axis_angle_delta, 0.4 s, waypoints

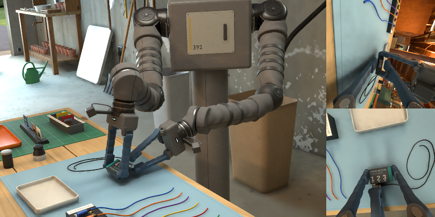R 671 -319 37, 14 -19 -97, -82 -58 -1, 69. L 660 -266 43, 55 -78 -30, 17 -24 96, 21. Camera 1882 -133 564, -96 -3 -29, -2 100 -5

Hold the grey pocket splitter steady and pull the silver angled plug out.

right position: 0.0 0.0 0.0; gripper: 5.9
left position: 0.6 -0.7 -0.3; rotation: -0.27 -0.29 0.92 0.2
